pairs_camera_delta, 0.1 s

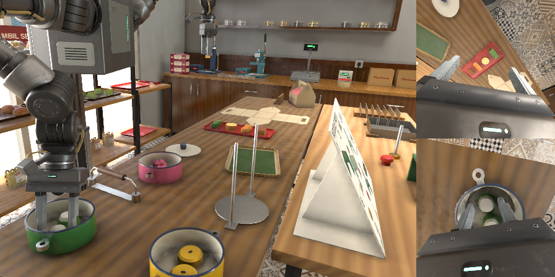R -322 183 650, -3 100 3, -100 -3 -2, 53. L -8 -384 1354, -4 95 31, -21 -31 93, 110. Camera 436, 3 -95 -31

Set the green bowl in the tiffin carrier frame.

R: position x=+12 y=-36 z=-7 rotation rx=+4.9 ry=-0.1 rz=-0.1 grip=-32 | L: position x=-1 y=+0 z=+1 rotation rx=+0.0 ry=+0.0 rz=-0.1
